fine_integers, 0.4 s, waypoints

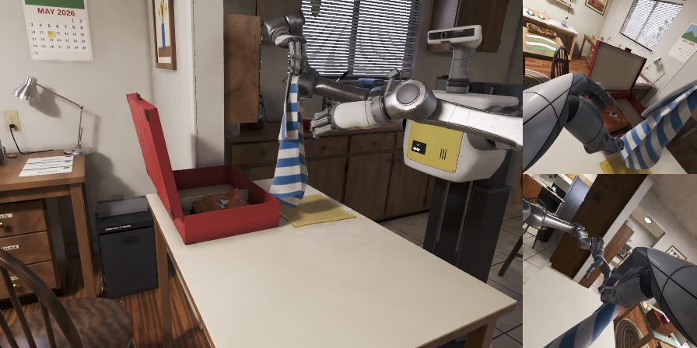R 569 -162 508, 2 42 -91, 3 91 42, 0, tips 18 45 135, 27 55 136, 2 52 136, -11 49 131. L 591 70 371, -14 -85 -50, -99 16 0, 63, tips 12 -12 134, 25 -90 135, 7 -91 136, -11 -91 132. Base. Camera 1116 864 522, -36 -88 -30, -93 37 3
56920,-16205,50754,590,30591,6741,0,1753,4511,13535,2699,5537,13609,215,5239,13610,-1125,4895,13070,59080,7009,37057,14341,-16867,8294,6287,1214,-1159,13449,2472,-9049,13537,659,-9082,13557,-1129,-9143,13170,0,0,0

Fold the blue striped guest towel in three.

56919,-16220,50771,576,30591,6737,0,2148,7984,11843,2069,3622,12659,503,4167,13048,-1111,5107,13154,59077,7012,37057,14339,-16864,8296,6297,1242,-1132,13450,2469,-9067,13538,655,-9100,13560,-1125,-9162,13171,16,0,2
